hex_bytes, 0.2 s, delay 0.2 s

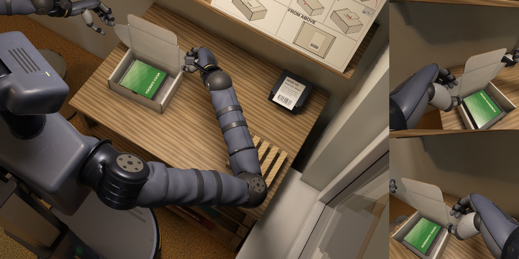R 11 1211 783, -58 77 26, 33 -7 94, 19, tips 16 31 123, 21 65 125, 4 66 125, -12 68 122, -27 70 109. L -254 1211 920, 55 77 -32, -57 7 -82, 26, tips 15 -27 124, 21 -67 125, 4 -67 125, -13 -67 121, -28 -70 109. Base. Camera 2228, 3 91 41, 100 -3 0

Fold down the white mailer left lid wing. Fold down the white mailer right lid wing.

7FD8EC7F27FE81283FBB68008008008008008008008008008008008008008008007FE70A7F481180F7E6BC4800800800800800800800800800800800800800800800800800800
